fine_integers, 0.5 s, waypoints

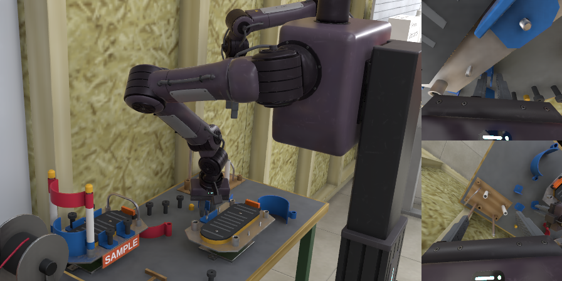R 467 -271 280, 0 -1 -100, -65 76 -1, 95. L 393 -33 28, 22 -26 -94, 76 65 0, 18. Base. Camera -336 1147 760, 49 -80 -34, -84 -54 5
46722,-27055,27955,10806,-29497,116,9543,39287,-3264,2825,11837,25564,-2116,1805,0,0,0

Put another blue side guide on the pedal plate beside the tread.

46721,-27049,27959,10805,-29494,103,9543,39253,-3282,2866,11786,25562,-2103,5,-47,15,9
